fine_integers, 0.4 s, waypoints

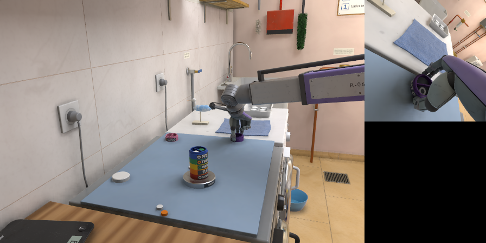R 701 -160 878, 0 0 -100, 12 -99 0, 54, tips 15 12 122, 23 80 123, 6 81 123, -8 31 78, -18 32 70. Base. Camera 162 930 1307, 58 -76 -28, -80 -60 -4
70150,-15962,87783,-31338,-1867,-69,5394,1498,1161,12227,2340,8013,12310,629,8097,12312,-826,3142,7761,-1829,3187,7029,0,0,0

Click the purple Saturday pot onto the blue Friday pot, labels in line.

70154,-15961,87769,-31338,-1867,-69,3552,1612,3350,11827,2266,7095,12313,629,6968,12112,-826,3042,7361,-1629,3087,6629,0,16,0
